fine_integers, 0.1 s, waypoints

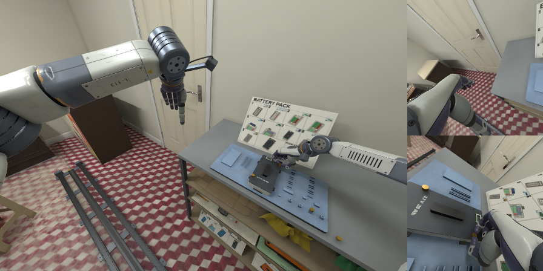R 506 -501 41, 0 0 -100, 93 36 0, 3, tips 17 34 106, 18 57 108, 7 45 63, -10 42 56, -22 42 51. L 588 -40 341, 0 0 -100, -100 0 0, 96, tips 15 12 123, 21 -106 124, 4 -106 125, -13 -107 122, -28 -104 102. Base. Camera 135 -20 561, 79 -18 -58, -23 -97 0
50620,-50126,4139,-17706,-25910,30,257,1709,3360,10630,1843,5736,10788,655,4499,6309,-1043,4221,5619,-2182,4168,5105,58837,-3962,34140,22211,-22212,4,9600,1504,1197,12309,2112,-10565,12424,397,-10619,12530,-1256,-10691,12154,-2816,-10438,10222,0,0,0

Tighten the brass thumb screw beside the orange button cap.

50518,-50020,3940,-22877,-21481,53,64,1846,3843,10343,1948,5165,10539,659,4428,6382,-985,4155,5694,-2140,4174,5084,58892,-3963,34118,22215,-22213,-1,9600,1504,1197,12309,2112,-10565,12424,397,-10619,12530,-1257,-10691,12154,-2817,-10438,10222,39,30,-8
